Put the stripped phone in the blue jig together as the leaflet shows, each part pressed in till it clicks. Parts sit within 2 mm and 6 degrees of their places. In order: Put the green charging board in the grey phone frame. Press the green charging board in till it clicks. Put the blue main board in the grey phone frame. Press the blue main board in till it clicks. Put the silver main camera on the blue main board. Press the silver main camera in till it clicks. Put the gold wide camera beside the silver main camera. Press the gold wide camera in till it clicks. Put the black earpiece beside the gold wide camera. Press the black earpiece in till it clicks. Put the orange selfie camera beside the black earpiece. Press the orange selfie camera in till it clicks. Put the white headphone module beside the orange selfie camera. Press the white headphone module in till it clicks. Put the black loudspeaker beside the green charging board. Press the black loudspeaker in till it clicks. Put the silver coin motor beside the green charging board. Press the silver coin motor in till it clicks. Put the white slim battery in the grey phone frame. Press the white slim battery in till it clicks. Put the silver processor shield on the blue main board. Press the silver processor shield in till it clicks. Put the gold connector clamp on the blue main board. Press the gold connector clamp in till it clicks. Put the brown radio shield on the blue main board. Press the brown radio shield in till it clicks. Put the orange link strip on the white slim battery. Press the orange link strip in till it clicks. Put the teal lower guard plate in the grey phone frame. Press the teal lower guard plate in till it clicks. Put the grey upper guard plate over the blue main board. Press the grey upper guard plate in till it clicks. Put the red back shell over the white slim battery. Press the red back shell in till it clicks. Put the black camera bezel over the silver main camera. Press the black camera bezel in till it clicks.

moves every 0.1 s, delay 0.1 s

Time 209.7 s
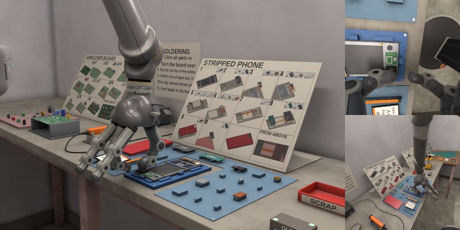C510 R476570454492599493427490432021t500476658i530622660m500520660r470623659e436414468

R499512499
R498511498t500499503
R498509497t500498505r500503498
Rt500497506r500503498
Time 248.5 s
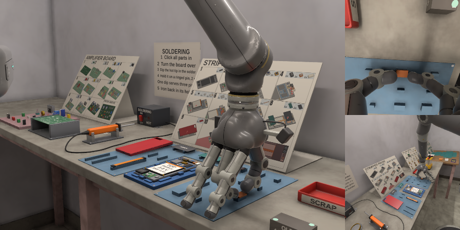C510 R533573425500600500427500431018t500478658i530623658m500520660r470621660e474429450

Rt500499500m500499500
Ri500498502m500498498r500502498
Ri500496503m500498498r500500499
Rt500502499i500496504m500497499r500499500
Ri500495504m500498500
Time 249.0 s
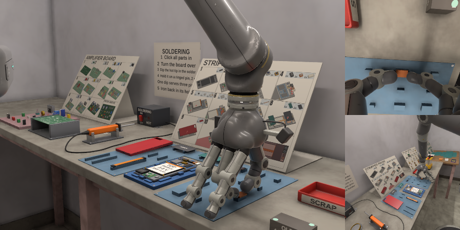C510 R533573425500600500427500431016t500478658i530623658m500518660r470620661e474429450

Ri500496504r500502498
R500499500i500495504
R500496500
R499492502i500499501
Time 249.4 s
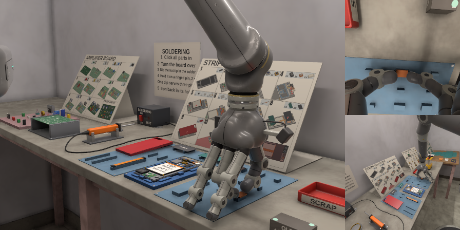C510 R533573425500600500427500431016t500478658i530618663m500518660r470615665e474429450

R494489511i500499500
R487489522
R480490534i500500499
R475493542499500501500i500501500
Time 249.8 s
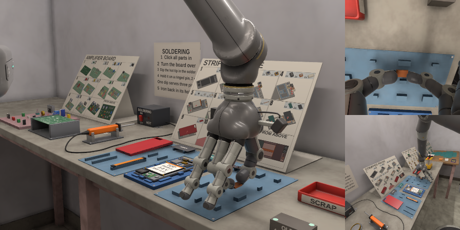C510 R530568430500600500427500431016t500478658i530615665m500518661r470615665e469425453

R473496548499501501500
R471499551499501501500
R471501549i500501499
R474504544499500501500i500503498
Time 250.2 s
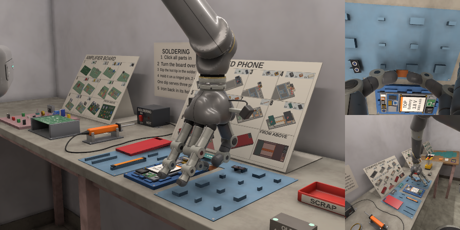C510 R518566451499600499427499432016t500478658i530617664m500518661r470615665e455423464

R480508536
R486510526
R492506513
R497502503
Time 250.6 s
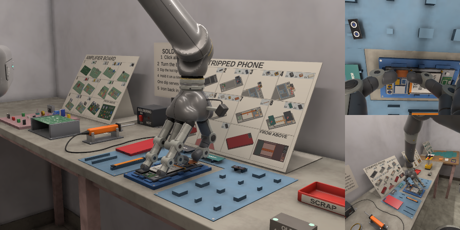C510 R510569466498600498427497432016t500478658i530618663m500518661r470615665e445426472

R500500500
hold
hold
R500501500500501500500
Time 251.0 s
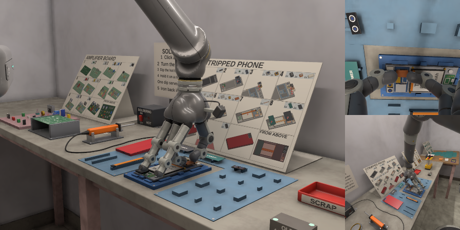C510 R509570468498600498427497432016t500478658i530619662m500518661r470615665e445426472

R499503500500502500500
hold
R500501500t500501499i500499500m500498499r500504497
Rt500501500i500499500m500499500r500501499
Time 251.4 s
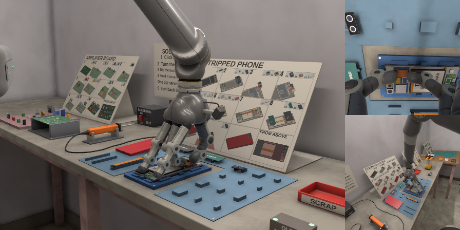C510 R508571468498600498425497433016t500478658i530619662m500518661r470615665e445427472

Rt500499500i500501500m500501500r500499500
Rt500497500i500501500m500502500r500499501
R500500500t500496500m500504500
Rt500498500
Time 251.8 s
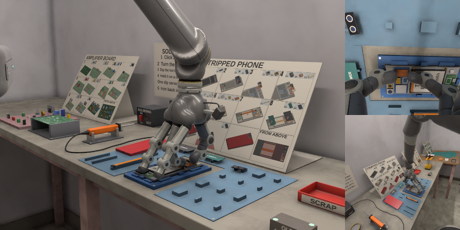C510 R508571468498600498425497433017t500478658i530619662m500518661r470615665e445427472

Rt500499500
Rr500499501
hold
R500496500r500498501
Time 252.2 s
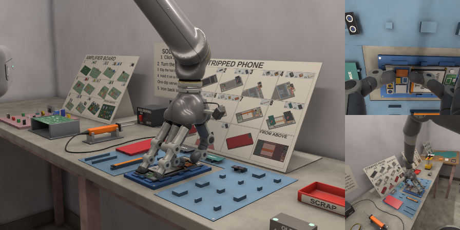C510 R508571468498600498425497433023t500475658i530619662m500522661r470615665e445427472

R499492499r500497502
R492494492497500503500i500502498m500501500r500503498
R486500486495500506500i500504497r500508494
R490506490496500505500i500505496m500500499r500509493
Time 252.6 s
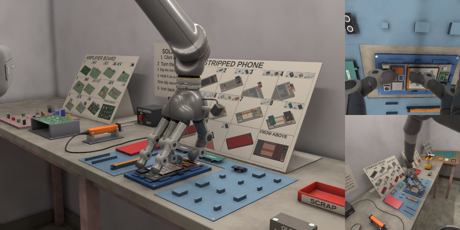C510 R506569466495600495426493433024t500475658i530619662m500522661r470615665e444426472

R496509496i500504496r500507494
R499511499
R499513499r500503497
Rr500502498
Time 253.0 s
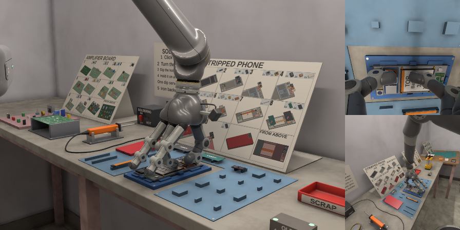C510 R505571465493600494426490434022t500477655i530623658m500522660r470622660e444428473

Rt500498504
R497509497t500497505r500503497
Rt500497506
R497507498t500500505i500501500m500496500
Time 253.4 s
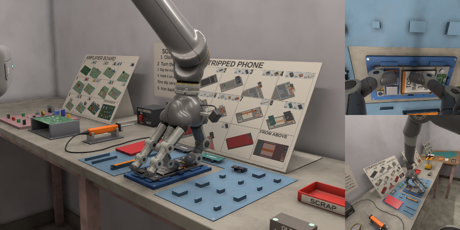C510 R505572465493600494426491433021t500478654i530624657m500522660r470621660e445428473

R497498498t500501504
R496489498499499502500t500497503m500499500
R490487500500491501500t500500501i500496503m500498499r500502498
R483489502501480500500t500501499i500495504r500501499
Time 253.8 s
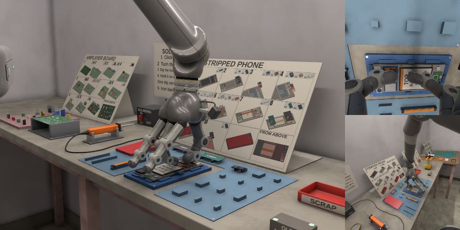C510 R503568464492600494428490432019t500477658i530625657m500519660r470621661e444426472

R474493504501471500500t500503500i500501499m500499500r500504496
R467495505502465499500t500501499i500501500m500499500r500504497
R462496505502459499500t500501500i500498502m500499500r500502498
R459498506501456500500i500501500r500504496
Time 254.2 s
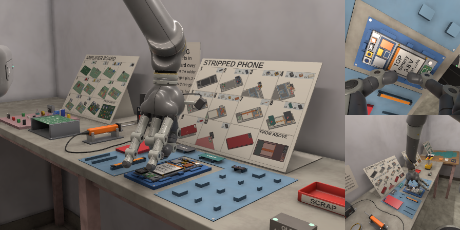C510 R491566466497600494467493406016t500479657i530623658m500518659r470621660e438417468

R458500507500455500500i500502498m500501501r500503497
R458501506500455499500m500501501
R461502505500458499500
R465504505499463500500i500504497
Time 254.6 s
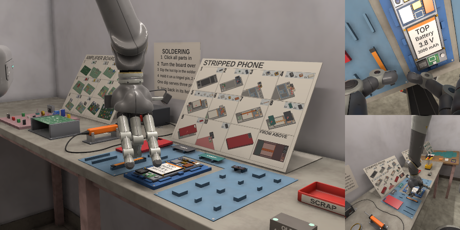C510 R473566469503600494536493407016t500479658i530622660m500518660r470624657e432407463

R473508504499473500500
R481509503499483500500i500503497
R490506501500492500500i500501499
hold
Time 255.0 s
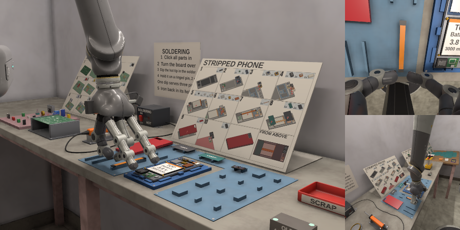C510 R462569471505600494568492427016t500479658i530625657m500518660r470624657e429406463

hold
hold
R501505499m500499500
R501509499500500501500t500501500i500497503m500498499r500498502
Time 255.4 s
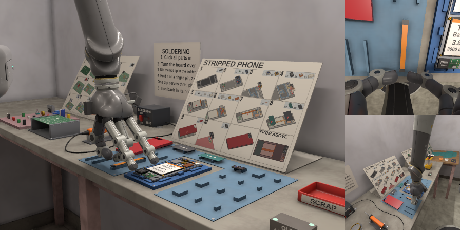C510 R462569471505600494568492427016t500479658i530625657m500518660r470624657e430406463

R501509499t500502500i500499500m500498500r500501500
R501506500i500498502m500498499r500498502
R500503500i500498502r500497503
Ri500503498m500499500r500500499
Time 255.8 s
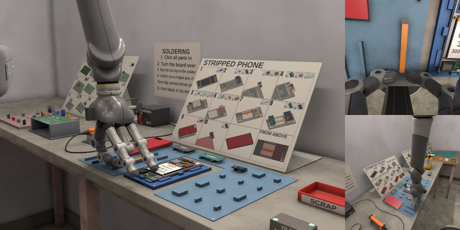C510 R462573471505600494568493427012t500480658i530621660m500516660r470623659e433409464

Rt500501500i500503497m500501501r500503497
Rt500504500m500497501
Rt500505500m500496500
Rt500505500m500495500
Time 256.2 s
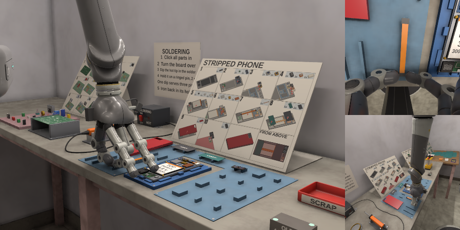C510 R462573471505600494568493427010t500482658i530622660m500515660r470624657e433409464

Rt500504500m500495500
Rt500499500m500499500
Rt500500499i500502498m500498498r500497502
Ri500501499r500495505
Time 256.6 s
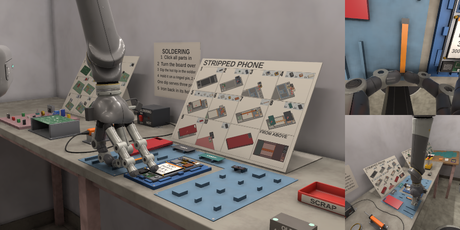C510 R462573471505600494568493427005t500484658i530621660m500512661r470625657e433409464

Rt500502499i500499500m500497499r500494505
Rr500494505
Ri500501499r500498501
hold
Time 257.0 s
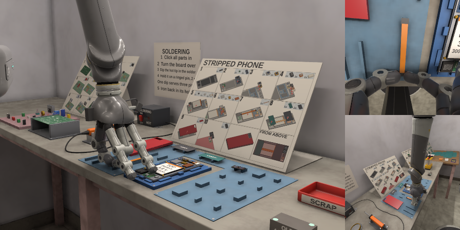C510 R462573471505600494568493427005t500484658i530616664m500512661r470614666e433409464

R500499500r500506495
R500496500
R502492498501500500500
R513489491502500501500
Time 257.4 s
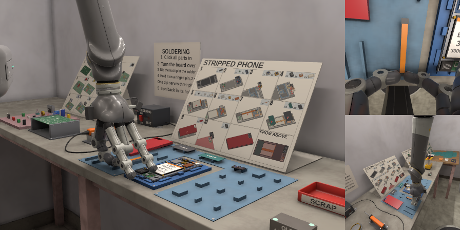C510 R462571471505600494568493427005t500484658i530616664m500512661r470615665e433408464

R526490482502500503500
R539493473503500504500e542494471
R545497470504501504500e544499471
R541503472504501503500e541504475
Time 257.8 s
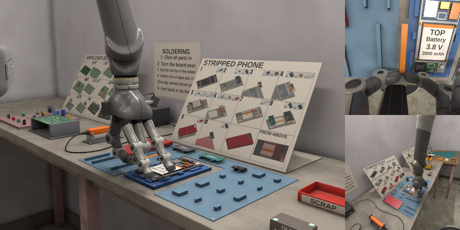C510 R475568462501600499568498427005t500484658i530616664m500512661r470615665e444405454

R532507478503500502500e535507479
R517505488e520505487
hold
hold
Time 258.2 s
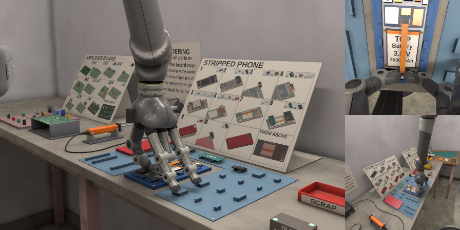C510 R486570454498600502568503427004t500484658i530616664m500512661r470615665e458407445

R500500500
hold
R500502500500500501500
R499503500
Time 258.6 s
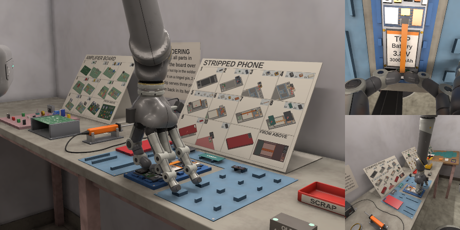C510 R486570454498600502568503427004t500484658i530616664m500512661r470615665e458407445

R500503500
Rt500501500i500502498r500504497
Ri500501499m500499500r500501499
Rt500499500i500501500m500501500r500501500
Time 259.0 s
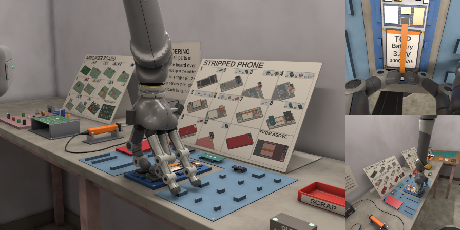C510 R486571454497600502568503427004t500484658i530615665m500512661r470616665e459408445

Rt500498500m500503500r500499501
Rt500496500m500504500r500499501
Ri500505496m500505500r500503498
Ri500507495r500506495
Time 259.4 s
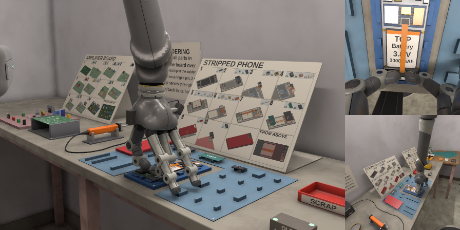C510 R486571454497600502568503427010t500482658i530616664m500515661r470616665e459408445

Ri500507495r500506495
Ri500504496m500501499
Rr500504496
Ri500502498r500503497
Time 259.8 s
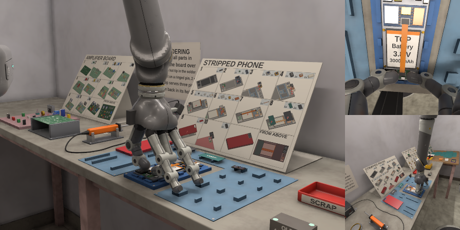C510 R486571454497600502568503427014t500481658i530622659m500518660r470622660e459408445

R500496500r500503497
R503492501499501499500i500501499r500505496
R517494507495500496500
R531499514493500493500
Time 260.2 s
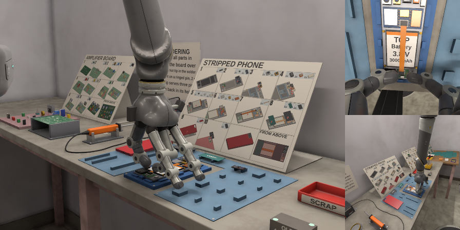C510 R488569454499600501567501426014t500480658i530624657m500518660r470623659e457406446

R528501514493500493500r500501499
R518501508495500495500
R509504502
R503509500
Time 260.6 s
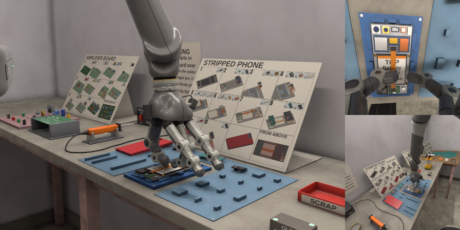C510 R498569459506600493567490426014t500480658i530624657m500518660r470625657e449412459

R501512500
R500512500
R501511499
Rt500497504
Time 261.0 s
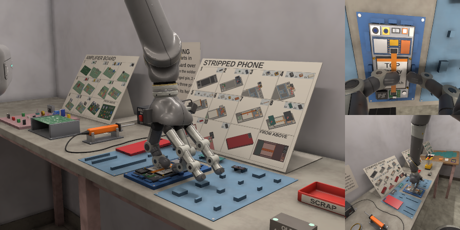C510 R498572459507600493567490427012t500483654i530624657m500518660r470625657e451414460

Rt500496506
Rt500495507
R502506498t500488508m500505500
R502498498t500482508m500509500
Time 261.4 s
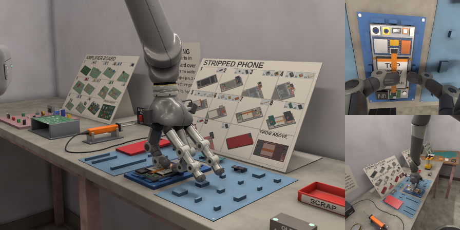C510 R498572459506600493567491427011t500483654i530624657m500518660r470625657e451414459

R502489499499502500500t500481508m500508500
R503486505500510500500t500482506
R507487511500519500500t500495500
R514490516500527500500t500504497
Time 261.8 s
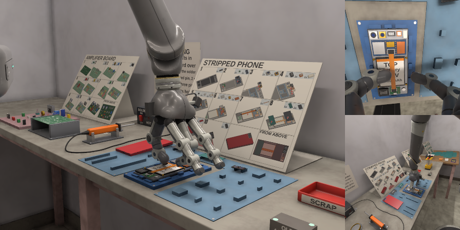C510 R500567460506600493559491420038t500465662i530624657m500526660r470625657e448412459

R519492521501534500500t500507496
R521494525501540501500
R523495527501543501500
R524497529500544500500
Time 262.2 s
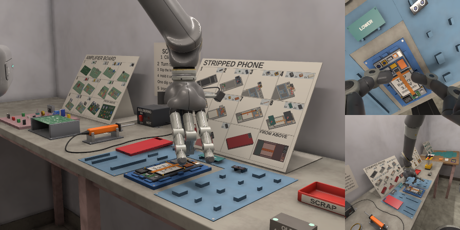C510 R508564470500600492507492401033t500470658i530624657m500526660r470625657e443419468

R523500528499544500500t500501500
R522502526499541501500
R520503523499536501500
R516505518499526500500
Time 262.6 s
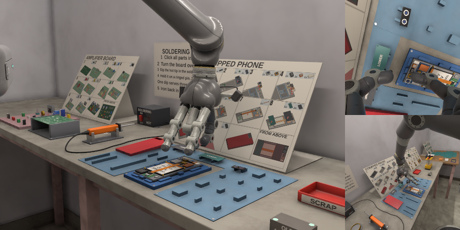C510 R518563482494599492445490417032t500471658i530624657m500526660r470625657e443434477

R511507513500516500500
R506505506501508499500
hold
hold
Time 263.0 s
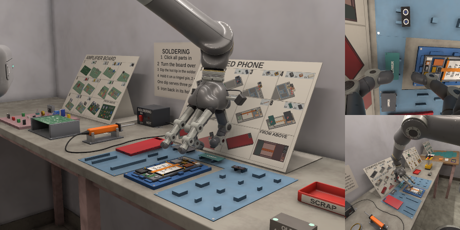C510 R522566487492599493428489431032t500471658i530624657m500526660r470625657e446443479

hold
R499503501
R498506501
R498510501
